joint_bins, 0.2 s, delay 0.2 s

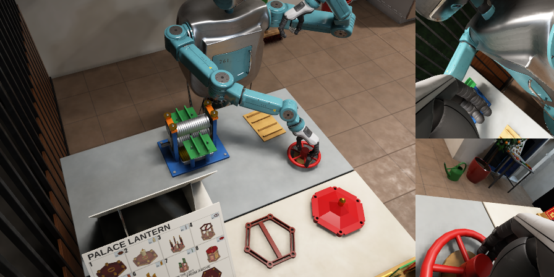R joints 92 -9 -94 42 71 -47 23, 649 102 50, 0 0 -100, 83 56 0, 32, tips 15 22 124, 21 69 125, 4 68 125. L joints 96 49 -27 122 136 -102 -7, 285 192 372, 0 0 -100, 18 98 0, 38, tips 15 -20 124, 21 -74 125, 4 -73 125. Torso joints 238. Base. Camera 1349 -648 1246, -59 26 -76, 40 91 0

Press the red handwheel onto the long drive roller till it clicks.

128 128 128 128 128 128 128 0 130 152 121 128 116 123 128 120 125 128 128 128 128 128 128 128 102 128 128 128 128 128 128 128 128 128 128 128 128 128
